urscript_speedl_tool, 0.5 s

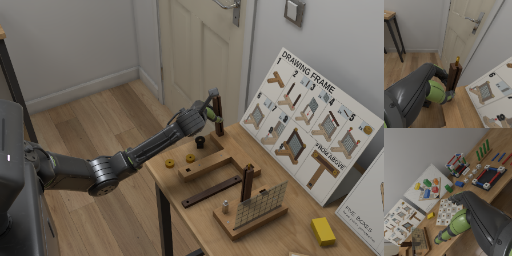R 167 759 341, 17 37 91, 92 27 -28, 96, tips 15 -12 123, 21 106 124, 4 106 125, -13 107 122, -28 104 102. L 71 950 1088, 65 68 35, 50 -3 -87, 14, tips 16 -31 125, 24 -60 125, 7 -60 126, -10 -43 56, -22 -42 51. Base. Camera 1052, -1 68 74, 100 1 0

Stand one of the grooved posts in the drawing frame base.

speedl(in_tool([0.000, 0.000, 0.000, 0.00, 0.00, 0.00]), a=5) # right
rq_move(0) # right
set_thumb([0.000, 0.000, 0.000]) # right
set_index([0.000, 0.000, 0.000]) # right
set_middle([0.000, 0.000, 0.000]) # right
set_ring([0.000, 0.000, 0.000]) # right
set_little([0.000, 0.000, 0.000]) # right
speedl(in_tool([-0.005, 0.009, 0.018, 0.06, -0.08, 0.06]), a=5) # left
rq_move(254) # left
set_thumb([0.000, 0.000, 0.000]) # left
set_index([0.000, 0.000, 0.000]) # left
set_middle([0.000, 0.000, 0.000]) # left
set_ring([0.000, 0.000, 0.000]) # left
set_little([0.000, 0.000, 0.000]) # left
set_base([0.000, 0.000, 0.000])
